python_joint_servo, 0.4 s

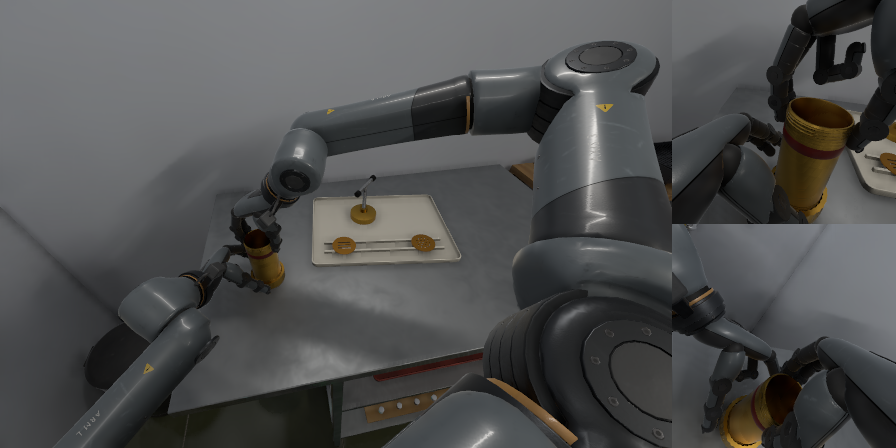R joints 101 80 -102 112 -88 39 -158, 528 -116 934, 0 -1 -100, 85 53 0, 52, tips 15 12 123, 27 81 125, 6 80 125, -14 42 56. L joints 29 31 -51 115 22 -49 82, 529 -94 856, -5 -72 -70, -99 10 -3, 91, tips 17 7 123, 29 -101 125, 6 -101 125, -13 -40 67. Torso joints 570. Base. Head -32 42. Camera 121 -44 1331, 63 -39 -67, -53 -85 0
right.servo_j([1.762, 1.395, -1.776, 1.952, -1.542, 0.672, -2.750])
right.gripper.move(0.052)
right.move_thumb(0.015, 0.012, 0.123)
right.move_index(0.027, 0.081, 0.125)
right.move_middle(0.006, 0.080, 0.125)
right.move_ring(-0.014, 0.042, 0.056)
left.servo_j([0.499, 0.549, -0.893, 2.010, 0.387, -0.853, 1.436])
left.gripper.move(0.091)
left.move_thumb(0.017, 0.007, 0.123)
left.move_index(0.029, -0.101, 0.125)
left.move_middle(0.006, -0.101, 0.125)
left.move_ring(-0.013, -0.040, 0.067)
torso.move(0.570)
base.move(0.000, 0.000, 0.000)
head.move(-0.554, 0.738)

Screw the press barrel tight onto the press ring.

right.servo_j([1.764, 1.395, -1.775, 1.952, -1.540, 0.675, -2.751])
right.gripper.move(0.037)
right.move_thumb(0.019, 0.040, 0.118)
right.move_index(0.026, 0.066, 0.123)
right.move_middle(0.006, 0.069, 0.122)
right.move_ring(-0.013, 0.042, 0.057)
left.servo_j([0.488, 0.499, -0.919, 1.961, 0.334, -0.832, 1.444])
left.move_thumb(0.017, 0.007, 0.124)
head.move(-0.553, 0.738)
